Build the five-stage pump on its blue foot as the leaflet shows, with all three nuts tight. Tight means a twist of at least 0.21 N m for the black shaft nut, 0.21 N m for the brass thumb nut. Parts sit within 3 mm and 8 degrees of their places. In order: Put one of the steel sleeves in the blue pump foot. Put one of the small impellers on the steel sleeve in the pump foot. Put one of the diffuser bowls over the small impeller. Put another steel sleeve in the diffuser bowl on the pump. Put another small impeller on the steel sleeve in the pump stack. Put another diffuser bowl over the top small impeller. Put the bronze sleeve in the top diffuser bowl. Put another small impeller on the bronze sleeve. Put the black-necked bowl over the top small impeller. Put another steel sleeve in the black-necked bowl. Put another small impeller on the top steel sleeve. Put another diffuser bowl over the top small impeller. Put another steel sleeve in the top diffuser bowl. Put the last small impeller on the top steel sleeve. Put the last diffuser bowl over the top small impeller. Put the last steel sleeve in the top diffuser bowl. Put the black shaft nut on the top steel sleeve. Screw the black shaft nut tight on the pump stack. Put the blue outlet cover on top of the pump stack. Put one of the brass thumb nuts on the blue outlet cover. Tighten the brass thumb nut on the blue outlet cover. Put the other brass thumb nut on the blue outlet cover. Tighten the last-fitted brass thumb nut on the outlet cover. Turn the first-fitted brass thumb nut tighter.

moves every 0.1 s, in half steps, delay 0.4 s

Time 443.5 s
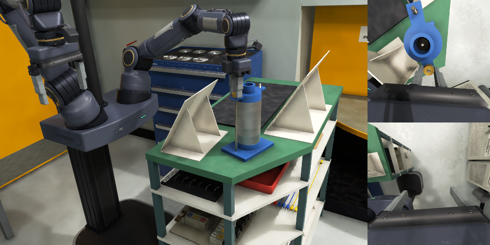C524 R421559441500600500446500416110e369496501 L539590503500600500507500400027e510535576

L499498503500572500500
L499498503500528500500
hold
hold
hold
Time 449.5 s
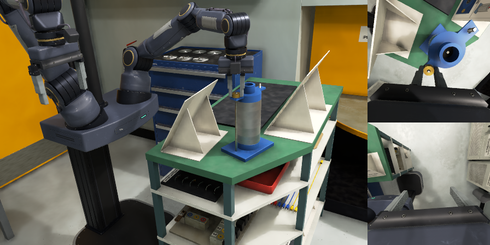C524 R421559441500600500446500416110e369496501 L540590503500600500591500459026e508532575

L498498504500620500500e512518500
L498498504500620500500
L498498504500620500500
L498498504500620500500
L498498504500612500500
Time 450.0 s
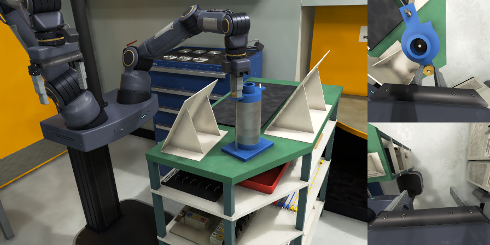C524 R421559441500600500446500416110e369496501 L540590503500600500507500400026e510535576

L498498504500574500500
L498498504500532500500
hold
hold
L497498502500498500511
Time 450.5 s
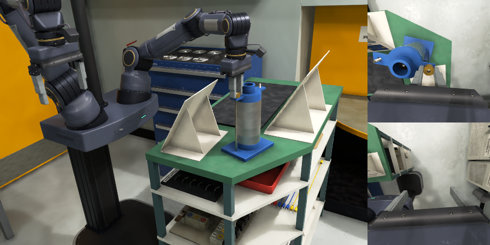C524 R421559441500600500446500416110e369496501 L540590503500600500424500435026e512537576

hold
hold
hold
L499496503
L501474502
L499450506500498500511e492492491
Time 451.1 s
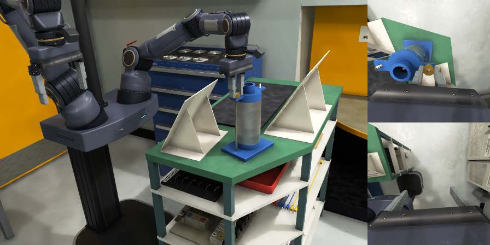C524 R421559441500600500446500416110e369496501 L539590503499600500422500438037e512537576

L494438518500486500500
L491444531500470500500
L488464550500452500500
L484486562500440500500
L482498570500436500500
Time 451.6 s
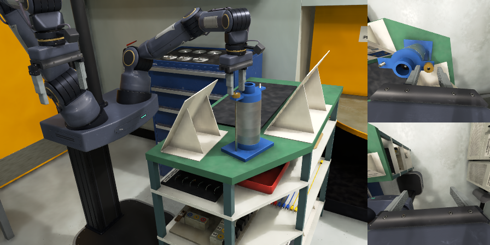C524 R421559441500600500446500416110e369496501 L539582504499600500424499435048e510535576

L481498568500434500500
L483498567501434502500
L481498568501432502500e486470565
L481498568500434500500
L483496567500434500500
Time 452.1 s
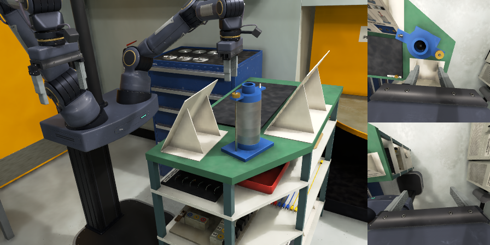C524 R421559441500600500446500416110e369496501 L535578518500600500466500406048e509525592

L481496568500432500500
L482498565501434502500
L481498568501432502500
L481498568500434500500
L481496568500434500500
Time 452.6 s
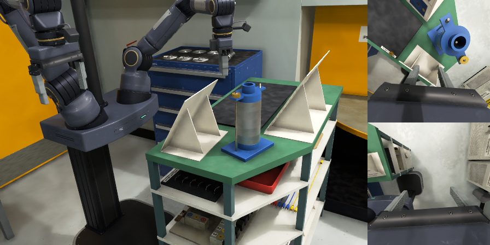C524 R421559441500600500446500416110e369496501 L532577534500600500520500402048e502516609

L481496568500434500500
L483498567501434502500
L483498567500434500500
L483498567500434500500
L481496568500434500500
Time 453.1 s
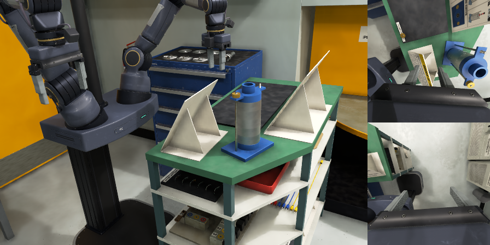C524 R421559442500600500446500416110e370496500 L527577553500600500576500435048e489507621

L480498566501434502500
L480498566501434502500
L482498565500434500500
L481498568500434500500
L481498568500434500500
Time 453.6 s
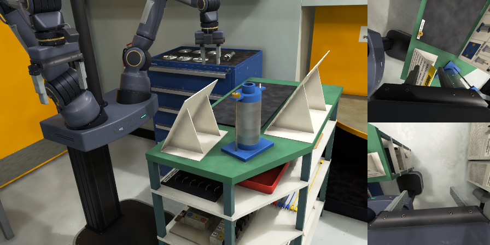C524 R421559442500600500446500416110e370496500 L522577570500600500599500489048e473500628

L481498568500434500500
L483508560501438502500
L485524552501444502500
L491558531500466500500
L495588515
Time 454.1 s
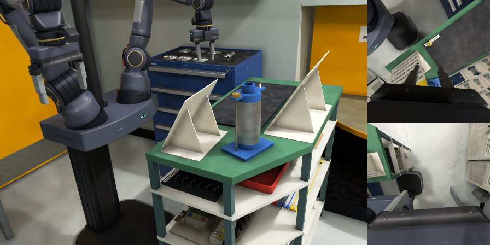C524 R421559441500600500446500416110e370496500 L518577587500600499588500547048e456496631

L499608503
L500612500
L501612497500500500500
L501608497e589532506
L498608497
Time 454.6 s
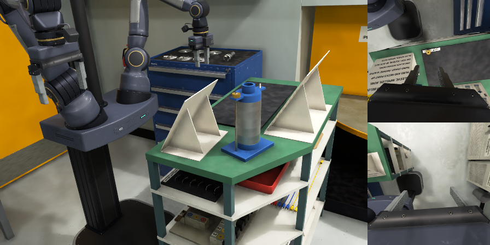C524 R421559442500600500446500416110e370496500 L516591594500600499573500569048e459496631

L499602498
L498590497
L498570497
L497544499
L498524501
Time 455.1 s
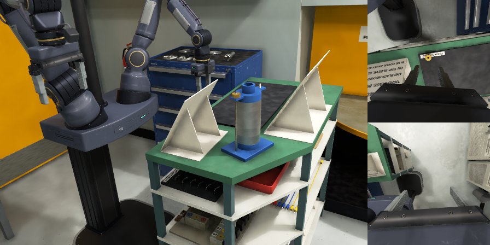C524 R421559442500600500446500416110e370496500 L516620593499600500572501569048e481505631

hold
L500502500
hold
hold
hold
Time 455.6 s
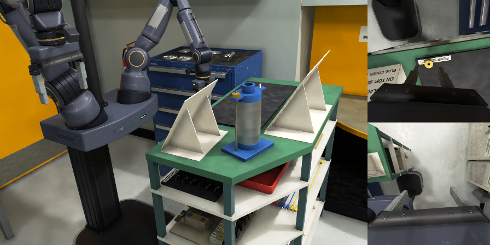C524 R421559442500600500446500416110e370496500 L516633593500600499573501569048e491510629

hold
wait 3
L498522501502500499500
L500546500
L501556497
L500548500500500500500
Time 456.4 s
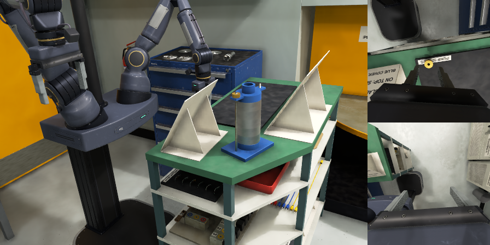C524 R421559441500600500446500416110e370496500 L516634592500600499573500569048e491510629

L498528501
hold
hold
L498498501500500500460
L498498501500500500460
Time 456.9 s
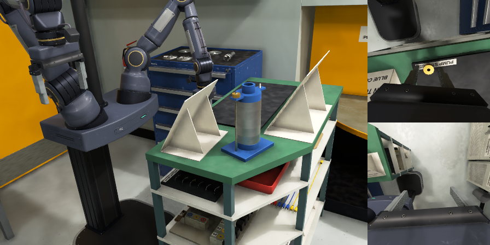C524 R421559441500600500446500416110e370496500 L517645592500600500573500569048e501517625

L498498501500500500460
L498498501500500500460
L498500501500500500470
hold
hold
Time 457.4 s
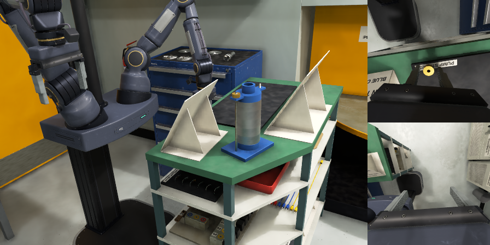C524 R421559442500600500446500416110e370496500 L517645592500600500573500569030e501517625

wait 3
L500474500
L501446497
L505424492500494500500
L510414482500484500500
L520416471500464500500
L525428464500446500500e472480496
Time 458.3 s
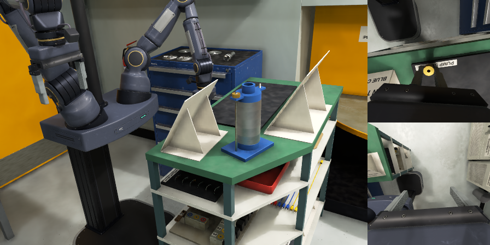C524 R421559442500600500446500416110e370496500 L517642592500600501573500569027e497514627

L530434458500436500500
L533436454500434500500
L535436450500434500500
L533438451499434498500
L535438450499434498500
